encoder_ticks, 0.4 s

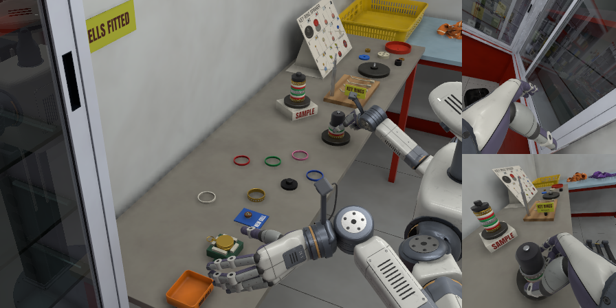R joints 6 41 23 95 7 -67 94, 544 -656 68, 72 -5 -69, -5 -100 1, 48, tips 16 3 124, 15 90 126, 6 44 74, -10 41 65, -22 40 58. L joints 76 119 -38 142 -122 76 -34, 379 483 431, 95 -1 -32, -1 -100 0, 96, tips 15 12 123, 21 -106 124, 4 -106 125, -13 -107 122, -28 -104 102. Torso joints 668. Base. Camera 7 1139 1127, 41 -73 -54, -87 -49 -1
2118,2516,2309,3134,2125,1286,3115,48,16,3,124,15,90,126,6,44,74,-10,41,65,-22,40,58,2910,3404,1621,3664,656,2910,1662,96,15,12,123,21,-106,124,4,-106,125,-13,-107,122,-28,-104,102,668,0,0,2048

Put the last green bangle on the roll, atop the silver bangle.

2010,2474,2355,3315,2123,1218,3130,48,16,4,124,15,91,126,6,44,74,-10,41,66,-21,39,59,2909,3403,1620,3664,654,2910,1663,96,15,12,123,21,-106,124,4,-106,125,-13,-107,122,-28,-104,102,668,0,0,2048
